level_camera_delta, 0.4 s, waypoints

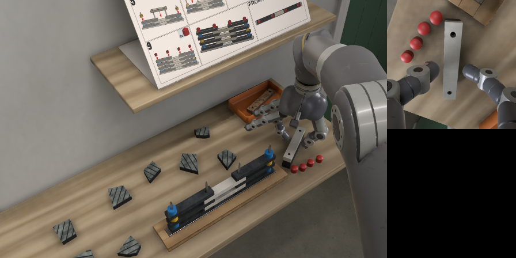R 230 785 715, -2 100 1, -88 -2 47, 31, tips 0 -28 176, 30 124 157, 0 26 178, -30 125 157. Base. Camera 847, -4 72 70, 100 6 0

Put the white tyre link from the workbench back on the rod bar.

R500515501500500500474t500508500i500500500m500492500r500501500 B500500500
